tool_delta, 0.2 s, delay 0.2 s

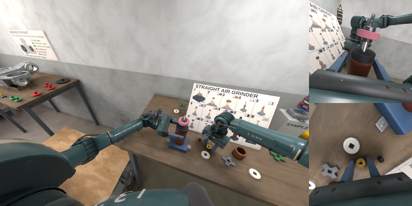R 305 541 311, 0 100 -1, -61 1 79, 36. L 143 436 337, 94 1 -34, -34 0 -94, 75. Base. Camera 559, 0 61 80, 100 0 0

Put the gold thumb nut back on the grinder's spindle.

R500500503500500500464 L542501495500500500500 B500500500
